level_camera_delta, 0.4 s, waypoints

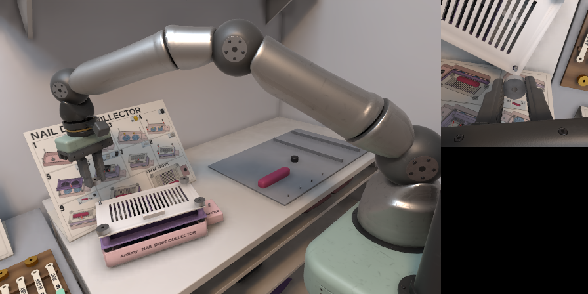R -320 329 615, 1 100 0, -54 1 -84, 24. Base. Camera 492, -2 39 92, 100 5 0

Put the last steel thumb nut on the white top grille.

R499504499500500501477 B500501500
